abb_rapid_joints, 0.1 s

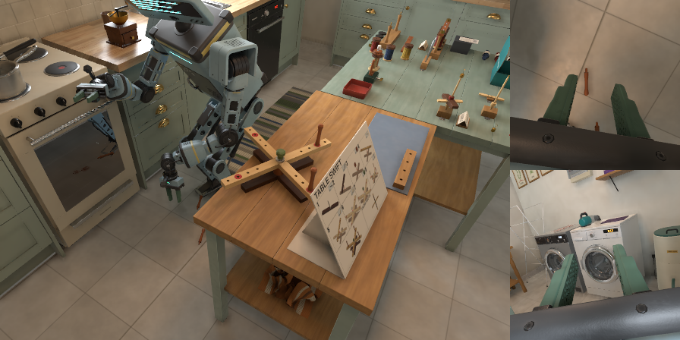R joints 59 10 -20 110 49 -34 -20, 622 -40 967, 71 69 16, 70 -72 0, 42. L joints 38 2 -27 74 -12 -77 54, 419 170 413, 12 24 -96, 41 -90 -17, 41. Torso joints 310. Base. Camera 973 1258 1661, -54 -52 -67, -71 70 3
T_ROB_R: MoveAbsJ [59.1,9.7,-20.2,110.4,49.2,-33.7,-20.3], vmax, fine, tool0;
T_ROB_R: g_MoveTo 41.7;
T_ROB_L: MoveAbsJ [37.7,1.8,-27.4,73.6,-12.1,-77.0,53.7], vmax, fine, tool0;
T_ROB_L: g_MoveTo 40.5;
Set_torso [309.9];
Set_base [0.0,0.0,0.0];

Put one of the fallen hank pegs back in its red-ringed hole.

T_ROB_R: MoveAbsJ [59.4,10.0,-20.5,110.5,49.0,-33.4,-19.8], vmax, fine, tool0;
T_ROB_L: MoveAbsJ [37.6,1.6,-27.1,73.8,-12.5,-77.0,53.4], vmax, fine, tool0;
Set_torso [307.6];
Set_base [0.0,-0.1,0.0];
